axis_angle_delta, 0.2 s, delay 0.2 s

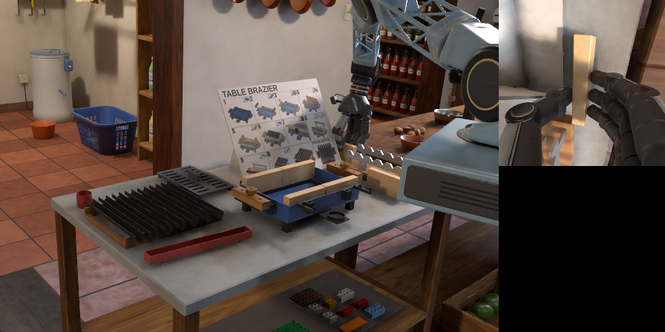R 611 -613 53, 6 20 -98, -27 -94 -21, 19, tips 0 -23 176, 30 20 179, 0 19 179, -30 20 178. Base. Camera -73 1109 599, 49 -80 -33, -84 -54 5

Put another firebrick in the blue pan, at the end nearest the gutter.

position: 0.0 0.0 0.3; gripper: 0.1; thumb: 0.0 2.0 -0.8; index: 0.0 -1.1 -0.4; middle: 0.0 -1.1 -0.4; ring: 0.0 -1.0 -0.3
